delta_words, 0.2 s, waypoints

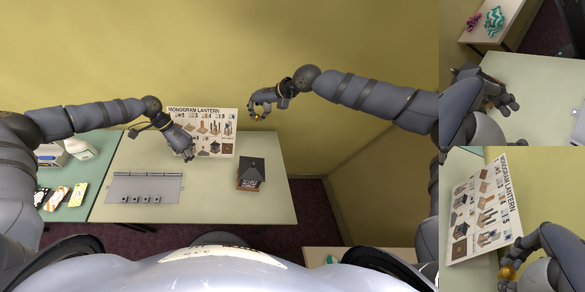R 145 475 455, -1 100 0, -82 0 57, 15, tips 15 28 125, 24 58 126, 6 60 125, -10 43 56, -22 42 51. L -151 582 337, 1 100 0, -81 0 59, 39, tips 15 -20 124, 24 -74 126, 6 -74 125, -10 -40 66, -21 -39 59. Base. Camera 758, 0 84 55, 100 0 0

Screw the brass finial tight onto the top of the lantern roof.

R down 3 near 10 ccw 10 close 14t502512497i499493497m500494497r500500500l500500500 L right 0 open 1t500500500i500500500m500500500r500499500l500500500 B500500500
